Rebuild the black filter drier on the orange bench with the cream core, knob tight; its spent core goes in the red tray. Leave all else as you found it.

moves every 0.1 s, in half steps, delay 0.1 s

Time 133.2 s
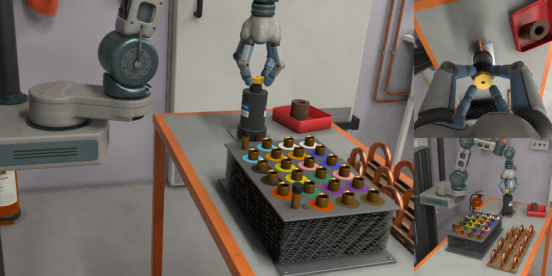C523 R537593578500600500583499445047t500467658i533500657m500533657r467500657e474511547

R500500500500382500500
R500498500502382500500
R500498500500382500500
R500500500500382500500
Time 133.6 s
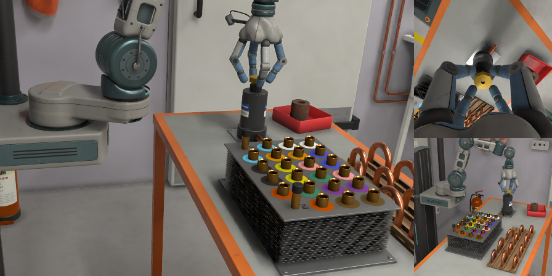C523 R537593578500600500596500527047t500467658i533500657m500533657r467500657e475512545

R500502500500382500500
R500500498500382500500
R500500500500382500500
R500500502500382500500
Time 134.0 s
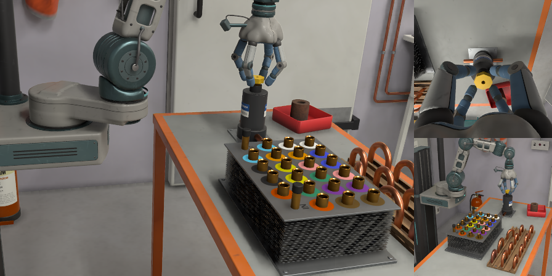C523 R537593578500600500542500591047t500467658i533500657m500533657r467500657e476513543

R500500500500382500500
R500500500500382500500
R500498500500382500500
R500500500500382500500
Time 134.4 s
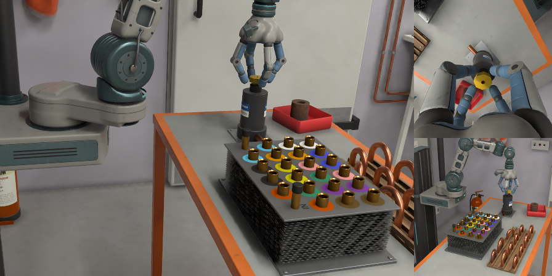C523 R537593578500600500459500591047t500467658i533500657m500533657r467500657e477513542

R500500498500384500500
R500500500500382498500e502506488
R500500500500390498500
R500500498500430500500
